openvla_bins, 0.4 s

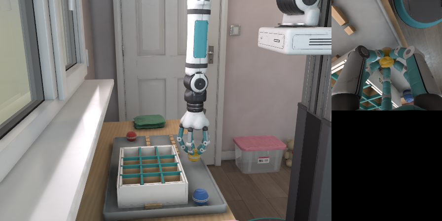R 105 143 1141, 0 96 27, 21 26 -94, 30, tips 0 -23 146, 22 -7 146, 14 19 146, -13 18 146, -23 -7 146. Base. Camera 1256, -1 -96 -27

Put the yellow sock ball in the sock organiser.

107 85 94 127 101 119 23 128 128 128 128 128 128 128 128 128 128 128 128 128 128 128 128 128 128
